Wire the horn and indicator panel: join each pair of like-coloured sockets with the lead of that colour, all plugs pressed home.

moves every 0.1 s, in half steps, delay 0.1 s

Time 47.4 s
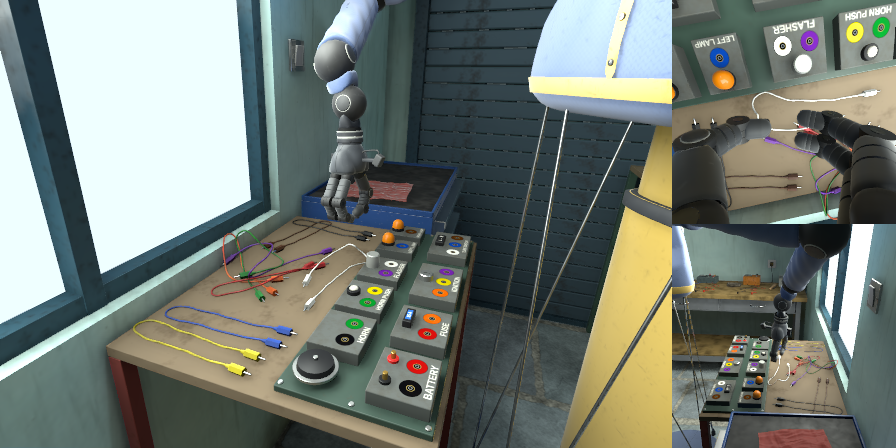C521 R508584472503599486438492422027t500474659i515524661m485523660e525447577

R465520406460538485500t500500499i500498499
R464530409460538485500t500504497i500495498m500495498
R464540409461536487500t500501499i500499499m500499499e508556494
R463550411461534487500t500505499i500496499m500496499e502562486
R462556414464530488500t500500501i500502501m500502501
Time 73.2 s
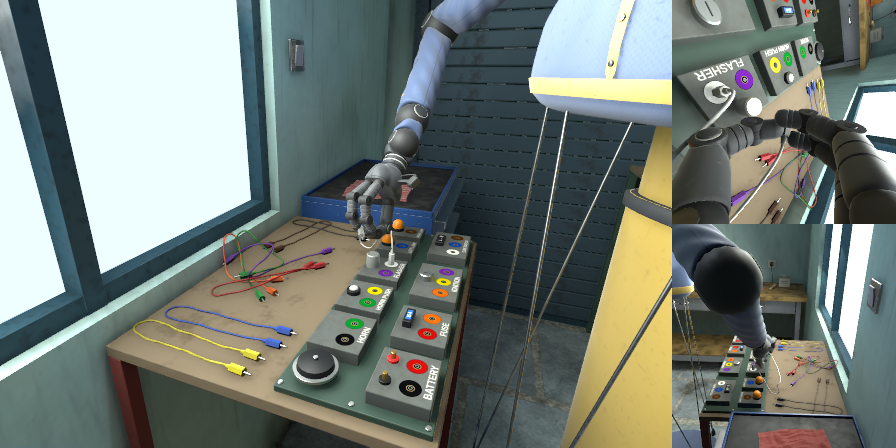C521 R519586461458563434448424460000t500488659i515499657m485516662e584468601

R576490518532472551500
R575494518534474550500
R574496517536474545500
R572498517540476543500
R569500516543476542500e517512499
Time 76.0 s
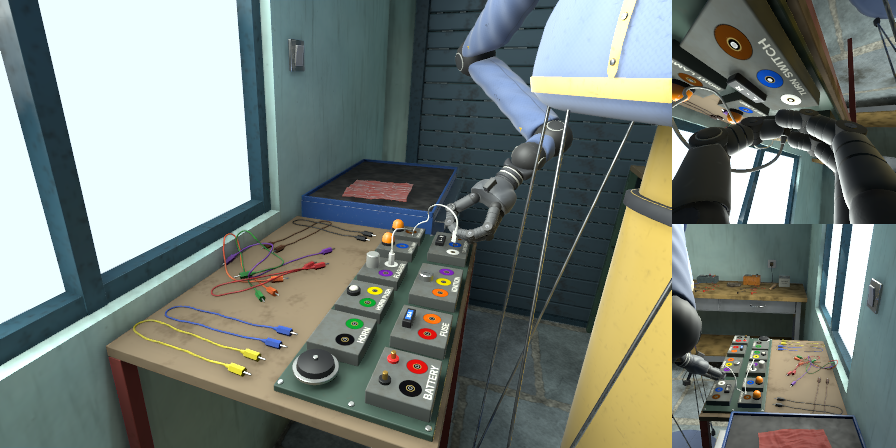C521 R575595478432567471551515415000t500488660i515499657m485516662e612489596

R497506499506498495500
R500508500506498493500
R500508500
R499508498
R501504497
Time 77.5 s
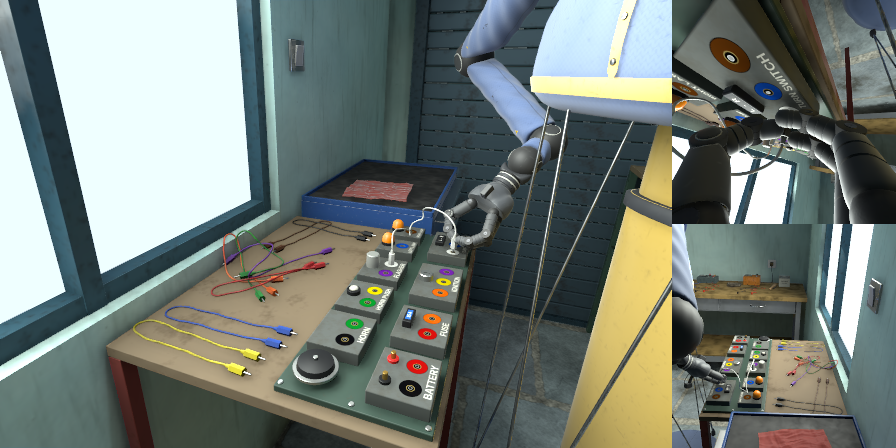C521 R575600478435570472553516417000t500488659i515499657m485516662e611490595

R499496498
Rt500516489
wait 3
Rt500513491i500496497m500484492
R501500497t500511493i500497498m500485493
R501502497
R501504497t500513491i500496497m500483492
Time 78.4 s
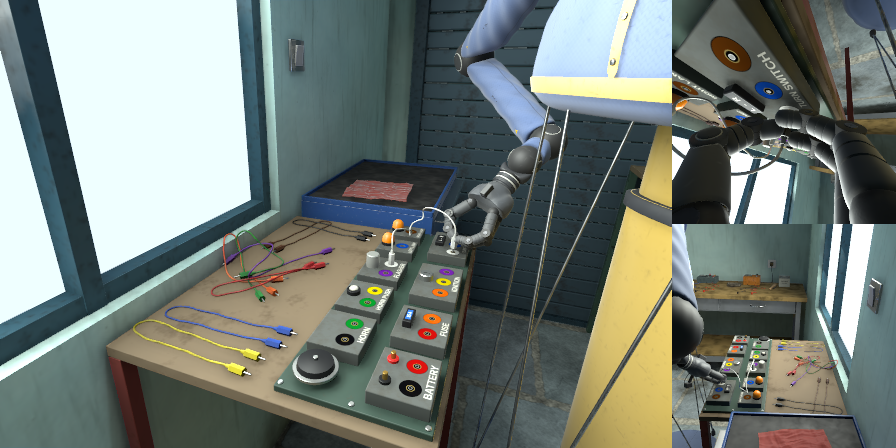C521 R575600478435570472553516417000t500488660i515499658m485516662e611490595

R501506497502500499500t500515489i500494495m500481490
R501506497503500497500t500517488i500492495m500480489
R501506497t500519486i500491494m500478488
R501504497503500497500t500521484i500489492m500476486
R501506497502500495500t500522483
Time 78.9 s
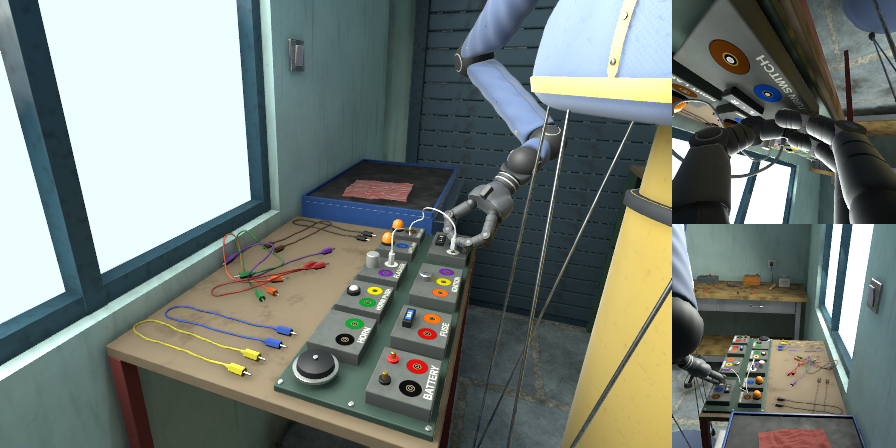C521 R575601478436572473553516417000t500489659i515499657m485516662e611490595

R498506496502500495500m500475486
R501506497502500495500
R501508497504500494500
R501508497504500494500
R501506497502500495500
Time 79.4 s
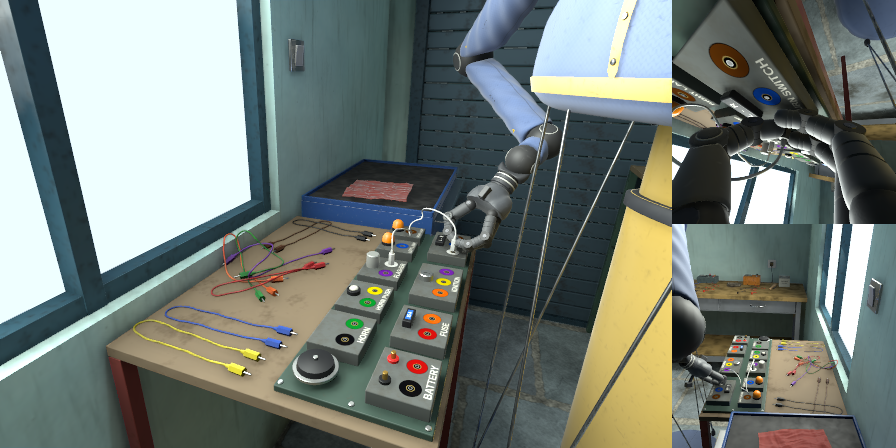C521 R575602478439575474554515417000t500489659i515498657m485516663e610490595

hold
hold
hold
hold
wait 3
R501504497501500497500
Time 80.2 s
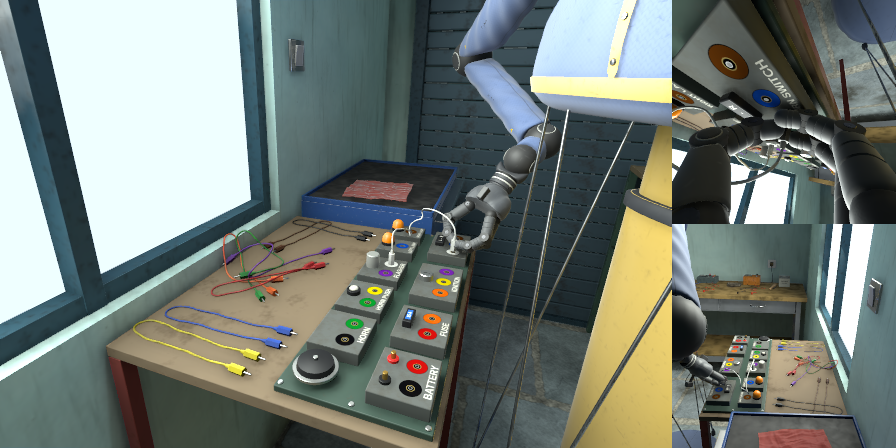C521 R575603478440576475554514417000t500489659i515498657m485516663e609490596

R504506498
R504508498503498497500
R501506497
hold
hold
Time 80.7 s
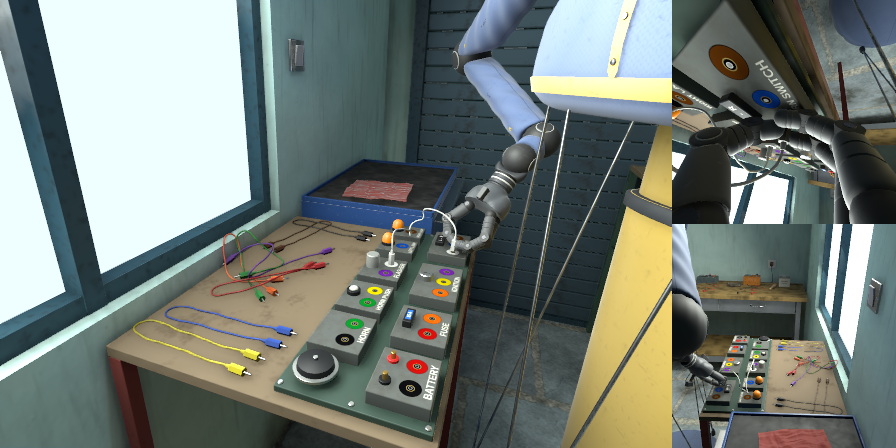C521 R575603478442578475555514417000t500489659i515498657m485516663e609489596

R502504499t500514491i500494495m500484492
R502500499t500502499i500499499m500497499
R502498499t500499500i500501500m500501500
R501498497499500498500t500497500i500503500m500503500
R501494497501500493500t500496500i500504500m500504500
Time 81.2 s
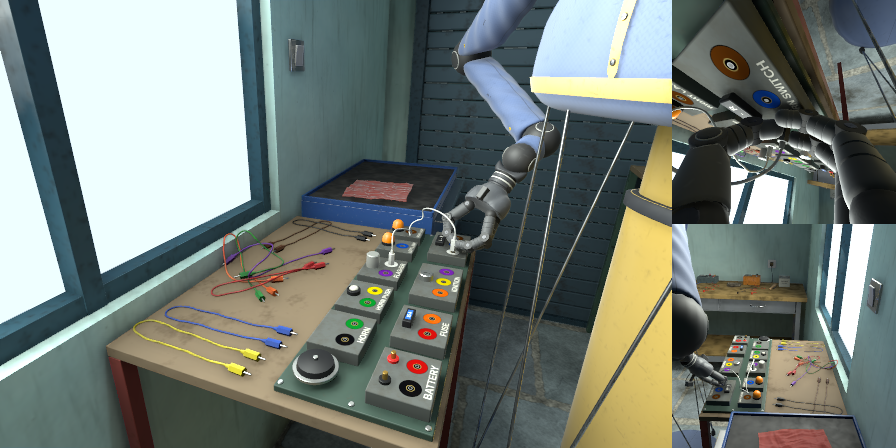C521 R576603478443578475555514417000t500487659i515500657m485517663e608489596

R500490496504500485500t500494500i500509501m500506500
R498486490507500472500t500493500i500516502m500505499
R497484488511502462500t500495499i500515502m500501498
R497484493509500467500i500511501m500498498
R497488495507500477500i500506501
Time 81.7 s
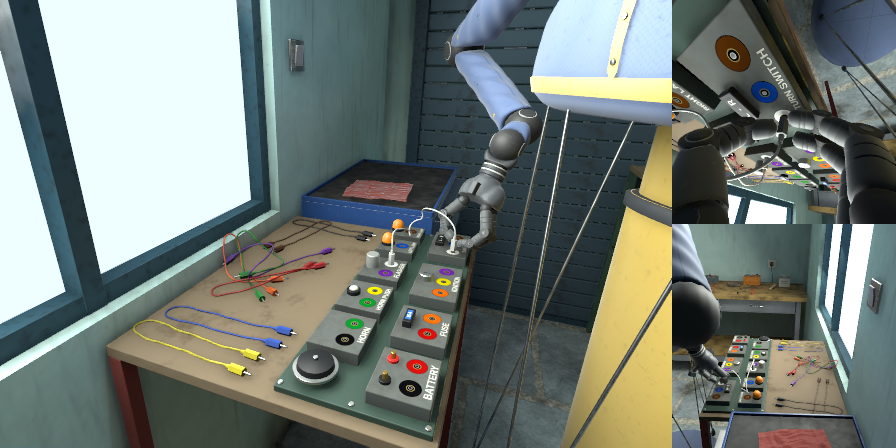C521 R575600477461590481556507418016t500480659i515515659m485522661e603483598

R501492497505500482500
R502492495503500483500
R502492495503498483500
R502492495503498483500
R502492495503500483500
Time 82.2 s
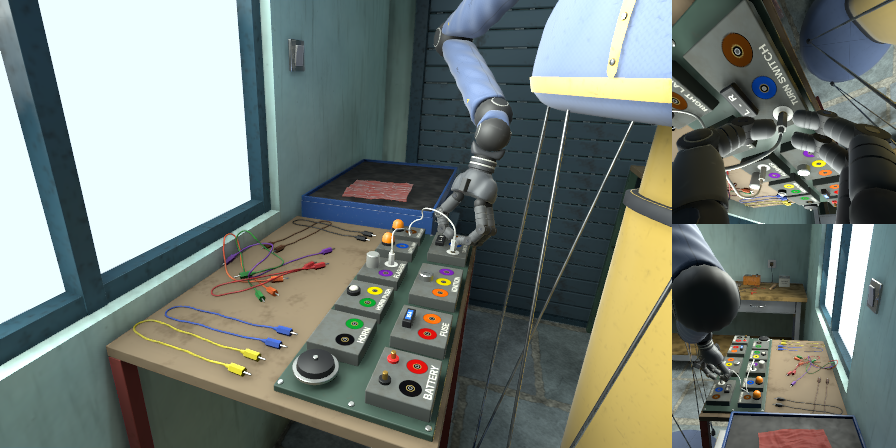C521 R575599476477596485557501418018t500479658i515519660m485520660e592475600

R502492495504500485500
R503492497504500485500
R503494497503500483500
R502494499503500483500
R502494499505500482500
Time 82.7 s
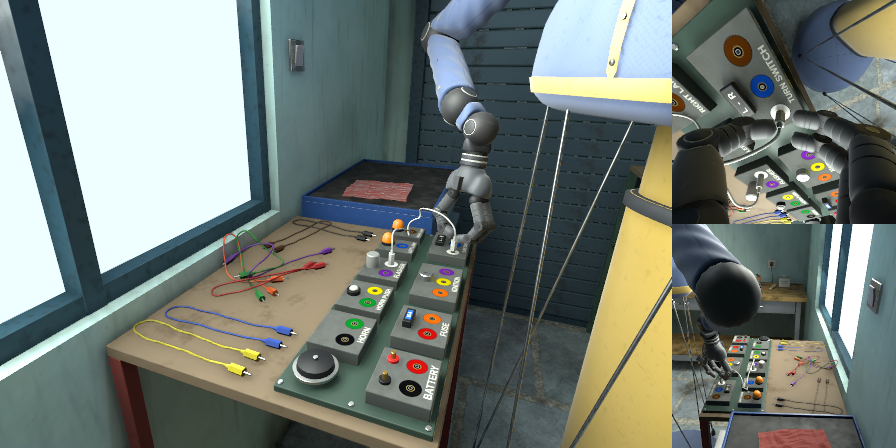C521 R574597475488598487557496418018t500479658i515519660m485520660e584475598

R502494499506500484500
R500496500506500489500
hold
hold
hold
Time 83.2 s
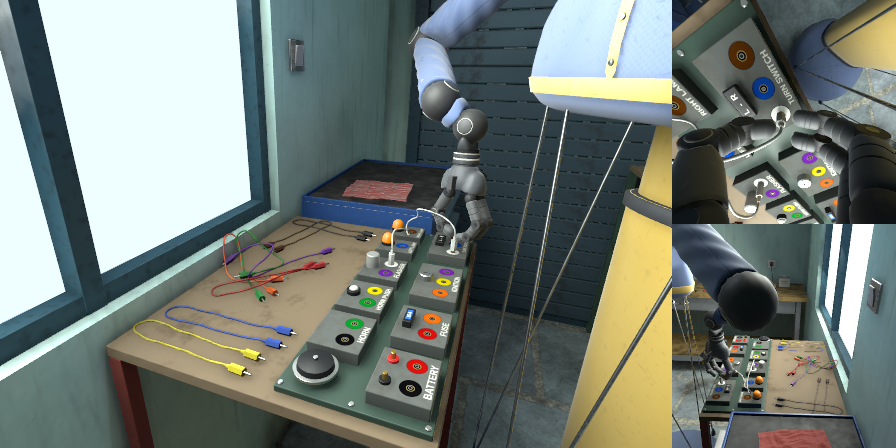C521 R574596476497599490556494417018t500479658i515519660m485520660e573481594

hold
hold
hold
R505498496
hold
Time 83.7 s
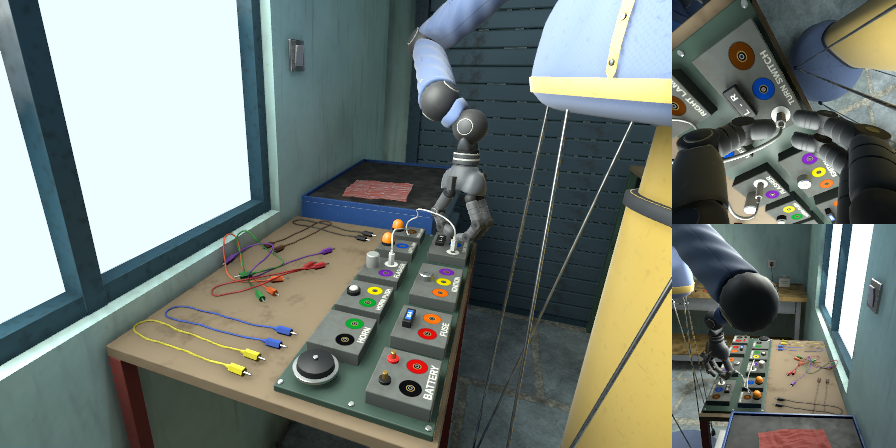C521 R574596476497599490556494418018t500479658i515519660m485520660e573481593

hold
R503496492
R502496486
R501498488
R501502493
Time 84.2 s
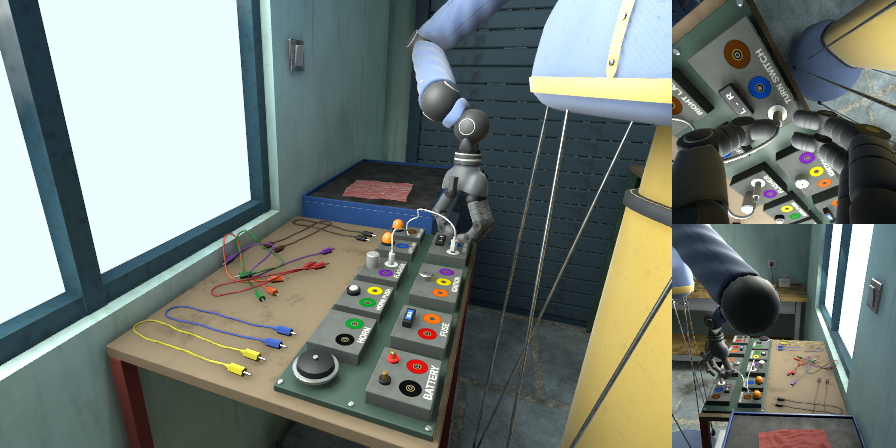C521 R575596474497599490556494417018t500479658i515519660m485520660e571483592

R503506497
R504508498
R503508497
R501508497
R501510497t500498503
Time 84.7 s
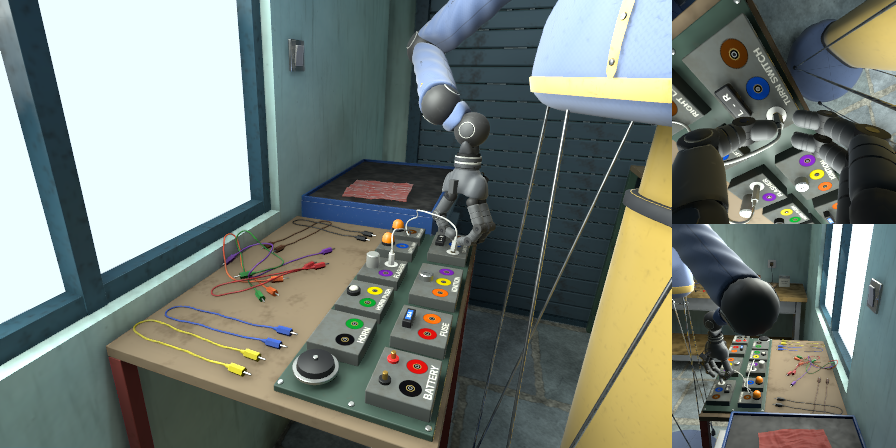C521 R575598474497600491556494417016t500481656i515519660m485520660e572484592

R501510497
R501510497t500497505
R501512497t500496506
Rt500495507
Rt500494508
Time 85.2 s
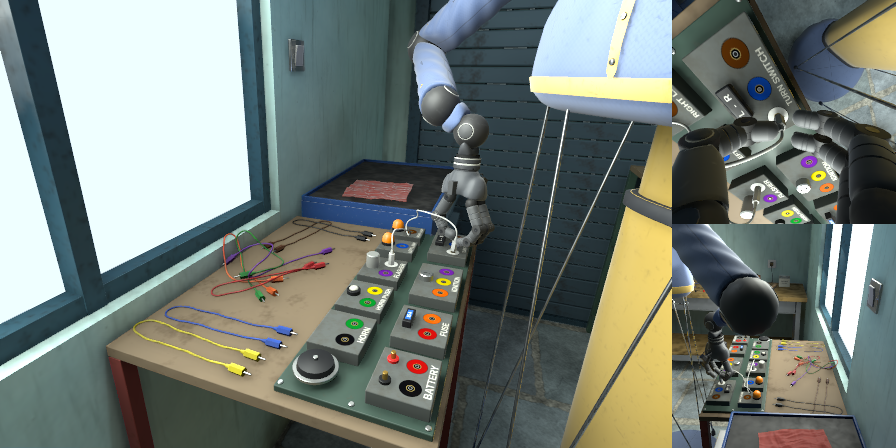C521 R575599475496600491556494417015t500482654i515519660m485520660e572484592

Rt500493509
Rt500492509
R502512495t500491510
R502514495t500491510
R500518496t500490511
R500520496t500489511
R500520496t500488512
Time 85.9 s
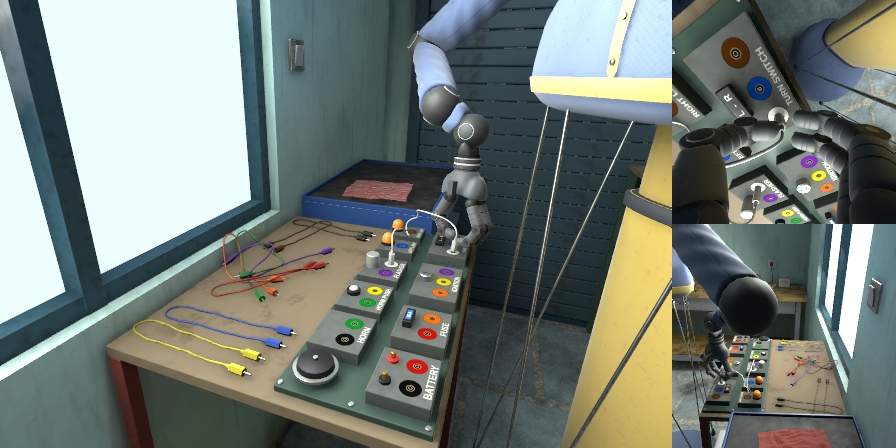C521 R574599475496600491556495417015t500483654i515519660m485520660e572484592

R500520496499498498500t500487513
Rt500488511
Rt500487512
hold
R502516495
R501506497t500486512
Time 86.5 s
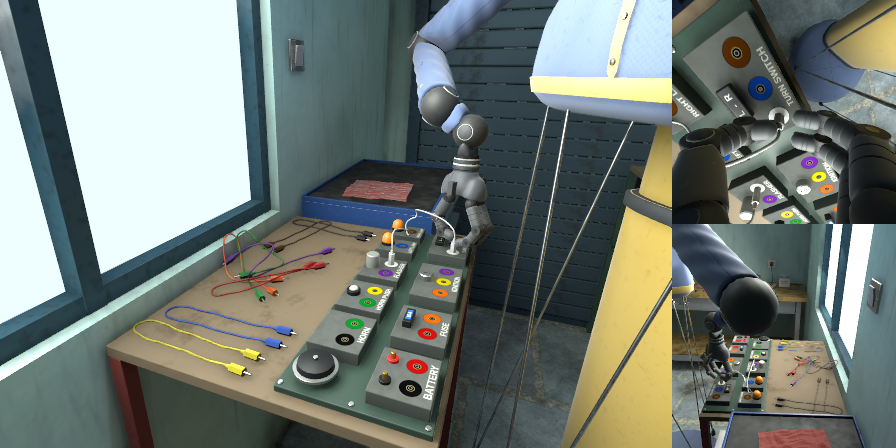C521 R574599475497600491557495418017t500481657i515519660m485520660e572484592

R500498500
R498500501
Rt500488507
R501498497t500506494
Rt500510491
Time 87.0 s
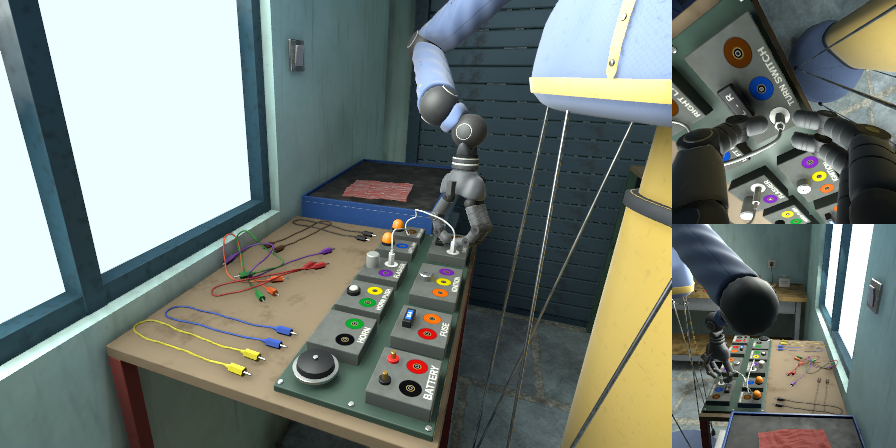C521 R574599475497600491557494418029t500468668i515519660m485520660e572483592

Rt500509492
Rt500505496
R499492498
R498484501
R499482503501500502500
